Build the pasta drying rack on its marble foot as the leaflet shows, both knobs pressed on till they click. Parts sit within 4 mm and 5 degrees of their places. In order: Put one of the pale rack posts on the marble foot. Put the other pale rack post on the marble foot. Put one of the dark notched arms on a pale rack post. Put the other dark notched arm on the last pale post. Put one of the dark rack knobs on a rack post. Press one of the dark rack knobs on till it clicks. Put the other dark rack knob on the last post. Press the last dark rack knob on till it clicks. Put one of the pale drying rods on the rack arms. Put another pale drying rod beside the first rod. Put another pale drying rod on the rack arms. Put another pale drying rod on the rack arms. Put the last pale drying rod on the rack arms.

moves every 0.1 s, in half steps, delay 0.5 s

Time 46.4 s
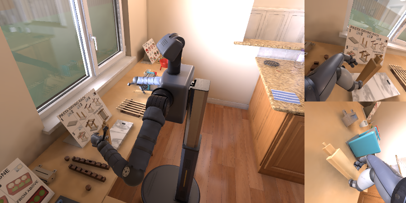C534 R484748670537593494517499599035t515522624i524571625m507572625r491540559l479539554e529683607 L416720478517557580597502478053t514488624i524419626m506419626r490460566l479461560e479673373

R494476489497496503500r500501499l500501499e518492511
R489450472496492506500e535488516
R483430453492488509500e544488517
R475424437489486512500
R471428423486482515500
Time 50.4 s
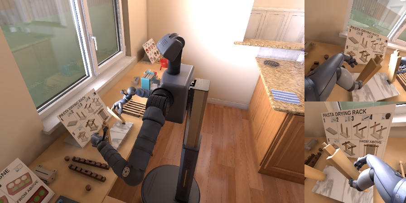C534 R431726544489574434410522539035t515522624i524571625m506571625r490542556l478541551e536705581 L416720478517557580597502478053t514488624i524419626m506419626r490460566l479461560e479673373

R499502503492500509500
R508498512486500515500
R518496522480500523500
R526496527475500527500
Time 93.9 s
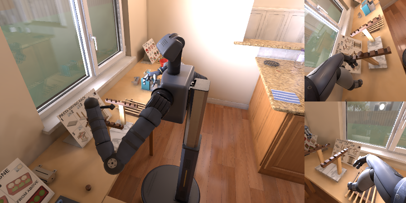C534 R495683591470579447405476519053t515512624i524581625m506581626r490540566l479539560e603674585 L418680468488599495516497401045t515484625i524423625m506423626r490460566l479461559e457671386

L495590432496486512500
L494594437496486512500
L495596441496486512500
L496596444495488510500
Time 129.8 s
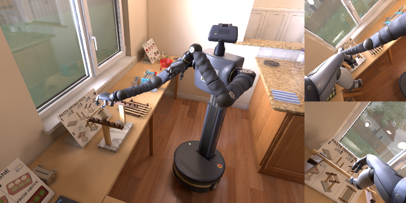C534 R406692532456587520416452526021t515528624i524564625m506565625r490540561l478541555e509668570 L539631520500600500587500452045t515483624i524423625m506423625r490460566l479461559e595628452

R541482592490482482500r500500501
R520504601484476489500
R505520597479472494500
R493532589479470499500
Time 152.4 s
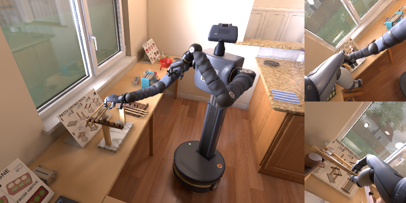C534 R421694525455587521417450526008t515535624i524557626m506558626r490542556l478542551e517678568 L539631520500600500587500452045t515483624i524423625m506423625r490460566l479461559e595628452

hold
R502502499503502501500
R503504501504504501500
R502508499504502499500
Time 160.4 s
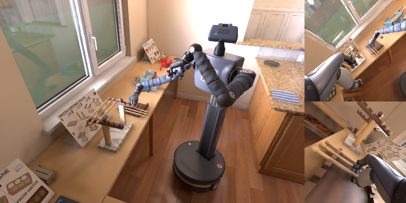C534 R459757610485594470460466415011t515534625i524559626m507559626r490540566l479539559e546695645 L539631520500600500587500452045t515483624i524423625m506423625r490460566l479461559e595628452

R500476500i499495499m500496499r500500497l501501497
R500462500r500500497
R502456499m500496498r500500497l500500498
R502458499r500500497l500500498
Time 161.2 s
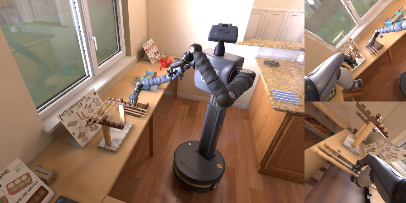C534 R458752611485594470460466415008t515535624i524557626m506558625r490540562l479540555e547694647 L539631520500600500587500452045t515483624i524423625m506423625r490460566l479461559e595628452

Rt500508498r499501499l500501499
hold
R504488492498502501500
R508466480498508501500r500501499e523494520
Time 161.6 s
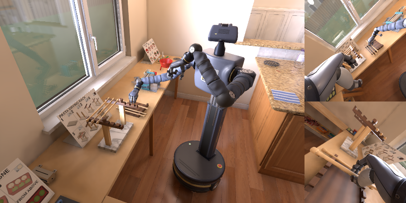C534 R459746610485594470460466415008t515535624i524557626m506558625r490540559l479540553e549692650 L539631520500600500587500452045t515483624i524423625m506423625r490460566l479461559e595628452

R517440467498516501500e538488532
R524418456497520503500
R527408449497524503500
R527404447497526503500
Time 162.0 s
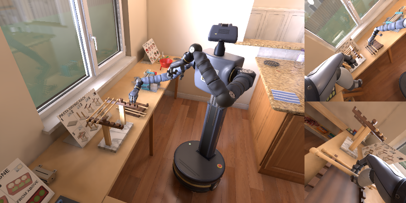C534 R459745610485594470460466415008t515535624i524557626m506558625r490542557l478542551e549692650 L539631520500600500587500452045t515483624i524423625m506423625r490460566l479461559e595628452

R524404444496526501500
R523404442494526502500
R522406440494526502500e507514489
R522408438494528502500e496532468
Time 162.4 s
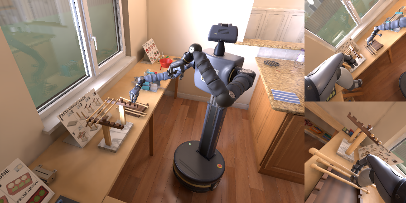C534 R461734604481594470452465420008t515534624i524557626m506558625r490542556l478542551e556690656 L539631520500600500587500452045t515483624i524423625m506423625r490460566l479461559e595628452

R517408436496530501500e479542450
R514410432497532503500
R508414428495534504500
R502418423495536504500
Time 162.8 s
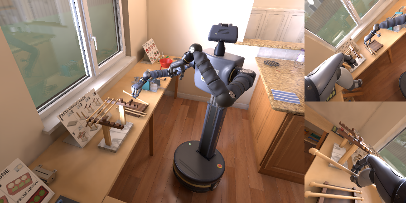C534 R466713593474593473438462431008t515535624i524557626m506558625r490542556l478542551e561686662 L539631520500600500587500452045t515483624i524423625m506423625r490460566l479461559e595628452

R497426421494536502500
R490436419495538504500
R481450418495538504500
R473464416495538504500
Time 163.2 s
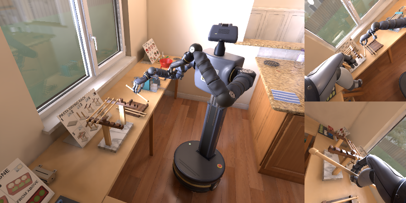C534 R470694579466591476426459447008t515535624i524557626m506558625r490542556l478542551e558694652 L539631520500600500587500452045t515483624i524423625m506423625r490460566l479461559e595628452

R462486416497538503500
R450506418497538503500
R442522418495538504500
R435534418496538506500
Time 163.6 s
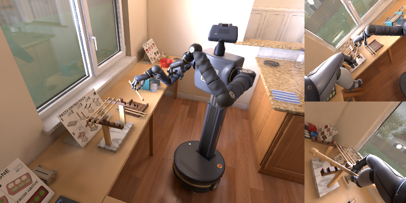C534 R469678563459589483416455470008t515535624i524557626m506558625r490542556l478542551e540699631 L539631520500600500587500452045t515483624i524423625m506423625r490460566l479461559e595628452

R433540419496536506500e489478403
R436544422495534504500e485468410
R444548432497530503500e477460430
R455550445497524503500e477462451
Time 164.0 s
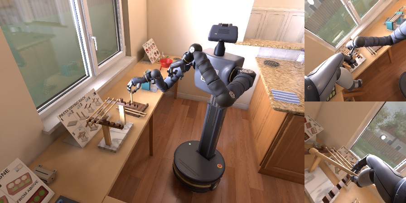C534 R461675545453588493412453496008t515535624i524557626m506558625r490542556l478542551e529699604 L539631520500600500587500452045t515483624i524423625m506423625r490460566l479461559e595628452

R469548468497516503500e479472475
R483542487498508501500e488488496
R494528500e495498504
hold
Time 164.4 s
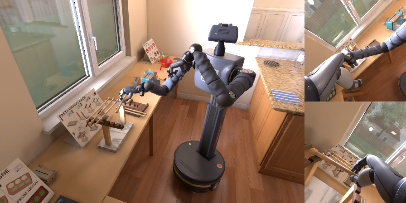C534 R449681530450587502415451519008t515535624i524557626m506558625r490542556l478542551e526694582 L539631520500600500587500452045t515483624i524423625m506423625r490460566l479461559e595628452

hold
hold
R500500500
hold
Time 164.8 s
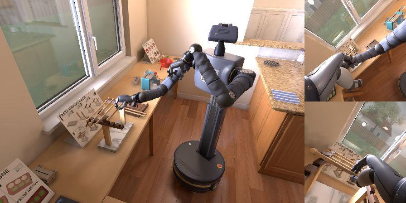C534 R441691520449586509420450533008t515534624i524557626m506558625r490542556l478542551e522688575 L539631520500600500587500452045t515483624i524423625m506423625r490460566l479461559e595629452

Rt502508497i499495498m500497499r500501499
hold
hold
hold
R502498499498504501500
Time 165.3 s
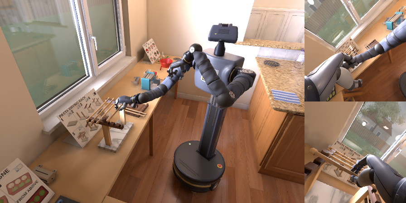C534 R440693520450586508420450533008t515534624i524557626m506558625r490542556l478542551e522688576 L539631520500600500587500452045t515483624i524423625m506423625r490460566l479461559e595628452

R502498499498508501500
R502498499
hold
hold
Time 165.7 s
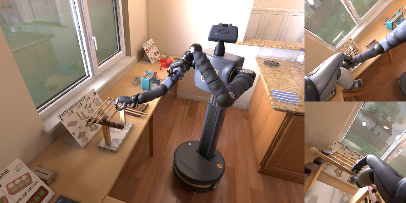C534 R440693520450586508420450533008t515534624i523557625m506558625r490543556l478542551e522688576 L539631520500600500587500452045t515483624i524423625m506423625r490460566l479461559e595628452

hold
hold
hold
hold
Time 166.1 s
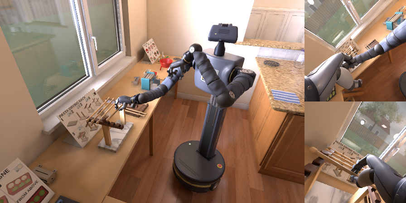C534 R440693520450586509421450536008t515534624i523557625m506558625r490543556l478542551e522687574 L539631520500600500587500452045t515483624i524423625m506423625r490460566l479461559e595628452

R500510500502500499500
R500520500503500497500
R499522498
R499516498
R499512496
R498510494502500499500
R500508494506500498500
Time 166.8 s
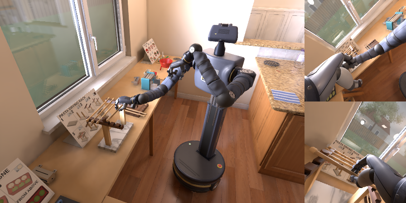C534 R440694520450586510421450536008t515534624i523557625m506558625r490543556l478542551e522688574 L539631520500600500587500452045t515483624i524423625m506423625r490460566l479461559e595628452

R501508496508500498500
R499508498508500498500
R501508502508500498500
hold
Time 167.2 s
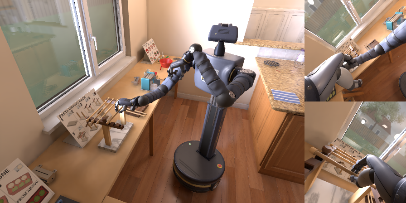C534 R440698519451587511421451536008t515534624i523557625m506558625r490543556l478542551e523688574 L539631520500600500587500452045t515483624i524423625m506423625r490460566l479461559e595628452

hold
hold
hold
hold
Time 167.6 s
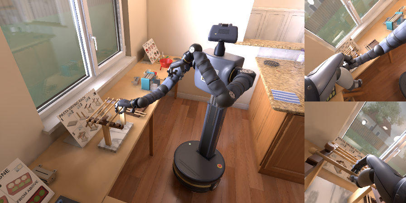C534 R440700519453587516420450533008t515534624i523557625m506558625r490543556l478542551e523687572 L539631520500600500587500452045t515483624i524423625m506423625r490460566l479461559e595628452

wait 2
Rt500504499i500498499m500498499
R501500502500502500500t499500500i500499500m500499500
Rt500498500i500501500m500502500
R500500500500500500500t500497500i500503500m500503500
Rt500497500i500504500m500504500
R502496499t500497500i500505500m500505500r500500501
R510476497i500505500r500499502l500500503
R522454497500498500500r500498506l500499504
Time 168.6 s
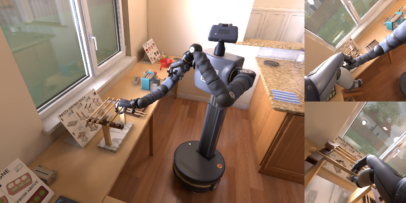C534 R440700519453587517420450532008t515534624i524557625m507558625r490543556l478542551e523687572 L539631520500600500587500452045t515483624i524423625m506423625r490460566l479461559e595628452

R536436513502490499500r500499504l501497504
R547430535501482497500r500497504l501498504
R554432556501474497500r500498504l500499504e493524574
R556436568503470497500e491520587
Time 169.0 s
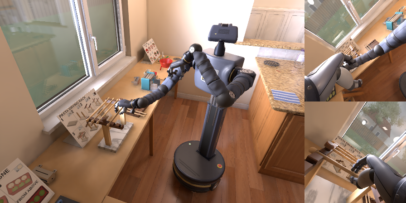C534 R440700519453587517420450533016t515531624i524561626m507562625r490543556l478542551e523687572 L539631520500600500587500452045t515483624i524423625m506423625r490460566l479461559e595628452

R557440576503466495500l500500502
R558440576503466495500r500501501
R558442576503464495500r500501501
R555448579503464495500r500501501
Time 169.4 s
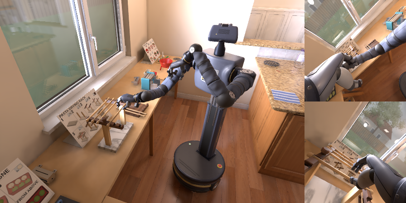C534 R447688522453587514417451527020t515530624i524565626m507565625r490541561l479539556e523689577 L539631519500600500587500452045t515483624i524423625m506423625r490460566l479461559e595629452

R548462581503464495500e505496597
R542478583503462495500
R532498584503462495500
R523516583503462495500
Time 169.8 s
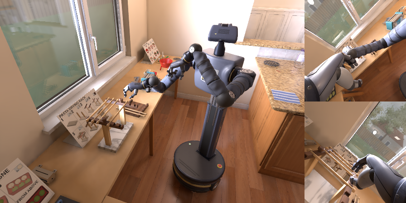C534 R459675536453588504412453506020t515529624i524565626m507565625r490540565l478539559e522693595 L539631520500600500587500452045t515483624i524423625m506423625r490460566l479461559e595629452

R514536580503462495500
R504554577503462495500e600512600
R493572574503464495500
R485584570503468495500
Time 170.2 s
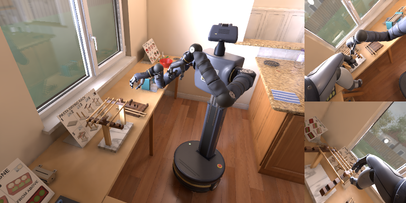C534 R470667553456590493413455481020t515529624i524565626m507565625r490540566l478539560e523693616 L539631520500600500587500452045t515483624i524423625m506423625r490460566l479461559e595628452

R481588563501472497500
R477592558501474497500
R474594555501474497500
R473594551501474497500e522488522
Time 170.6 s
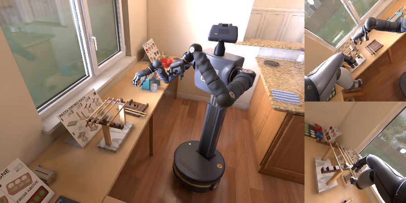C534 R474674570463591483420459455020t515529624i524565626m507565625r490540566l478539560e540694640 L539631520500600500587500452045t515483624i524423625m506423625r490460566l479461559e595629452

R472596549501476497500
R474596549501476497500
R474596549501476497500
R473594547502476499500
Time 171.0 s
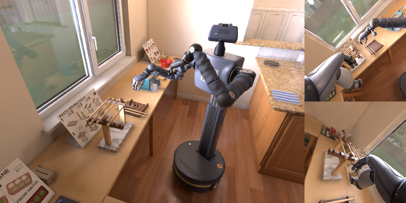C534 R471690582469592477430461440020t515529624i524565626m507565625r490540566l478539560e557694652 L539631520500600500587500452045t515483624i524423625m506423625r490460566l479461559e595628452

R473592545502476499500
R475592540504478499500
R480584528504484499500
R485572518502490499500
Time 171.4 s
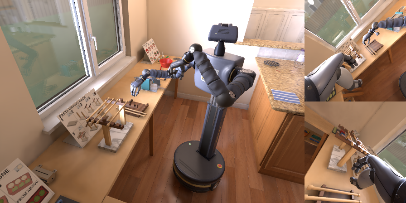C534 R464713594477593472443464427020t515529624i524565626m507565625r490540566l478539560e559691656 L539631520500600500587500452045t515483624i524423625m506423625r490460566l479461559e595628452

R490554508502494499500
R496536499
R499516496
R499504498500500500500
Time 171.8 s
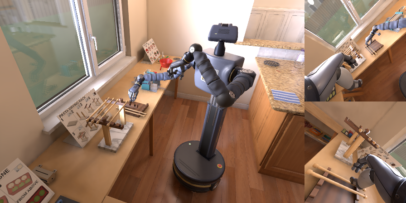C534 R459733604483594469456465418020t515529624i524565626m507565625r490540566l478539560e552692652 L539631520500600500587500452045t515483624i524423625m506423625r490460566l479461559e595628452

R500500500
hold
hold
R499516496
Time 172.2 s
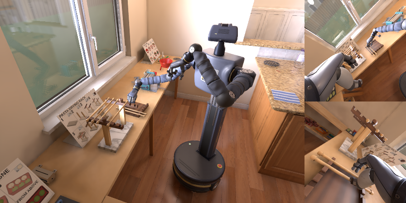C534 R456745606485594469460466415020t515529624i524565626m507565625r490540566l478539560e547694646 L539631520500600500587500452045t515483624i524423625m506423625r490460566l479461559e595628452

R497534490
R494542489
R494538489
R497530490
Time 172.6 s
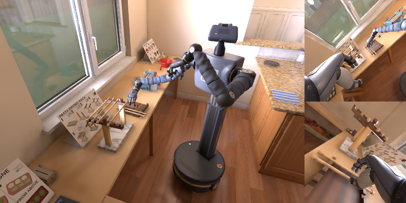C534 R456746605485594469460466415020t515529624i524565626m507565625r490540566l478539560e547694646 L539631520500600500587500452045t515483624i524423625m506423625r490460566l479461559e595628452

R498522494
R499510498
hold
hold
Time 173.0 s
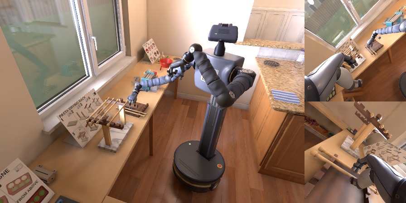C534 R455753604485594469460466415020t515529624i524565626m507565625r490540566l478539560e545695642 L539631520500600500587500452045t515483624i524423625m506423625r490460566l479461559e595628452

R500500500t500503501i500495500m500496500
Ri500494500m500495500
Rt500504500i500494500m500495500
Rt500506500i500494500m500495500
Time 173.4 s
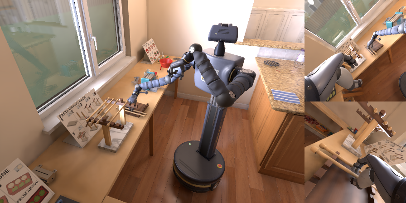C534 R455757603485594469460466415020t515529624i524565626m507565625r490540566l478539560e543697639 L539631520500600500587500452045t515483624i524423625m506423625r490460566l479461559e595628452

Ri500494500m500495500
Rt500500499i500499500m500494500
R500500500t501505498i499497499m499498499
Rt501510497i499495498m499497498r500500498l501500498
R500498500t501511497i499495498m499497497r500500497
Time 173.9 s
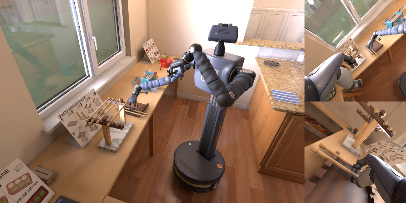C534 R455757603485594469460466415011t515533625i524559626m507559625r490540566l478539560e543697639 L539631520500600500587500452045t515483624i524423625m506423625r490460566l479461559e595628452

R500484500i499494498m500496498r500500497l501500497
R500468500r500500497
R500458500r500500497l501500497
R500456500r500500497
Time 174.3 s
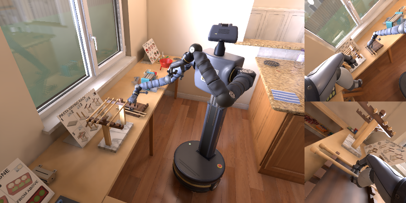C534 R455757603485594469460466415009t515533624i524557626m506557626r490540566l478539559e543697639 L539631520500600500587500452045t515483624i524423625m506423625r490460566l479461559e595628452

R500464500
R502476499r500501497l500500498
R500486500
hold
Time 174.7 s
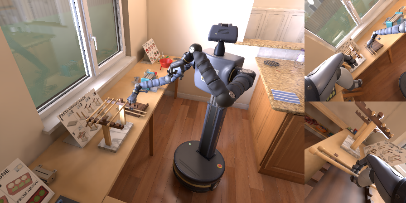C534 R455752603485594469460466415008t515534624i524557626m506557626r490540562l479539556e544696641 L539631520500600500587500452045t515483624i524423625m506423625r490460566l479461559e595628452

Rr499501498l500501499
hold
R503496497
R509478489498506501500r500502499l500501499
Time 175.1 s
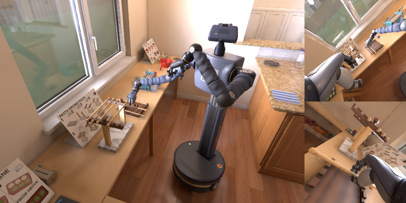C534 R455746603485594469460466415008t515534624i524557626m506557626r491540559l479539554e545695644 L539631520500600500587500452045t515483624i524423625m506423625r490460566l479461559e595628452

R516454478499512503500
R526428464499518503500
R533412453496522501500
R534404451496526501500
R534404449497526503500
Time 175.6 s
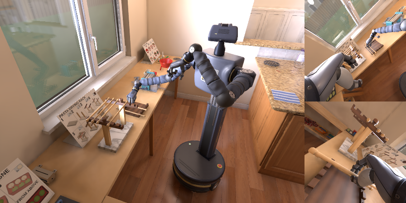C534 R455745602485594469460466415008t515534624i524556626m506558626r490542556l479540552e546694645 L539631520500600500587500452045t515483624i524423625m506423625r490460566l479461559e595628452

R531404448497526503500
R530404444494526502500e515516487
R529406442494528502500e506528467
R529408440496530501500e492534450
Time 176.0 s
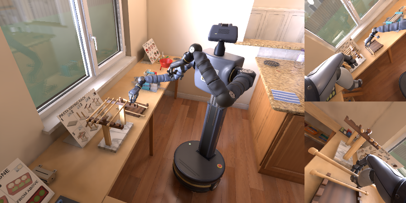C534 R461729594480593470448464422008t514534624i524556626m506558626r490543556l478541551e555694650 L539631520500600500587500452045t515483624i524423625m506423625r490460566l479461559e595628452

R526410437496532501500e475536437
R521412434497534503500e459536421
R517416431497536503500
R512420427495538504500
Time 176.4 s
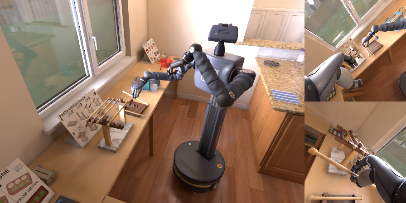C534 R467709583472592473435461435008t514534624i524556626m506557626r490543556l478541551e560695652 L539631520500600500587500452045t515483624i524423625m506423625r490460566l479461559e595628452

R505430425495538504500
R498442423497538503500
R490458423497538503500
R481474422495538504500
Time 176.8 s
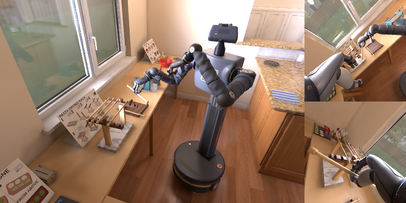C534 R472689570464591478422458453008t514534624i524556626m506557626r490543556l478541551e556702639 L539631520500600500587500452045t515483624i524423625m506423625r490460566l479461559e595628452

R470496421495538504500
R459512421497538503500
R450526419497538505500e479476423
R446536419497538505500e459462446
